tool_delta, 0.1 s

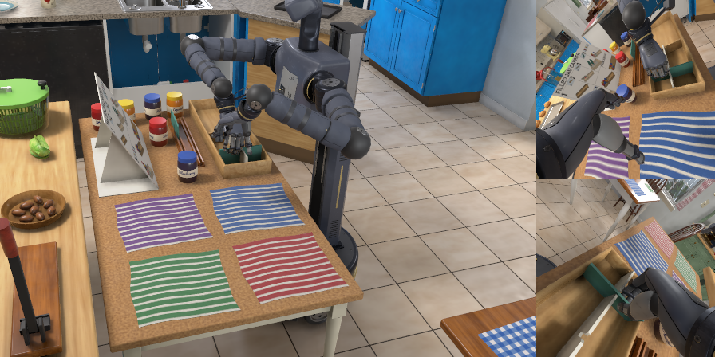R -66 972 1780, -7 100 2, 52 6 -85, 2, tips 15 38 125, 21 57 126, 4 53 127, -12 50 120, -28 49 109. L -54 822 1545, 0 100 0, 70 0 -71, 96, tips 15 12 123, 21 -106 124, 4 -106 125, -13 -107 122, -28 -104 102. Base. Camera 1035, 3 52 85, 100 -5 0

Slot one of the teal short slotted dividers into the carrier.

R500500501500500500505t500497499i500502499m500503499r500503500l500503500 L500500500t500500500 B500500500
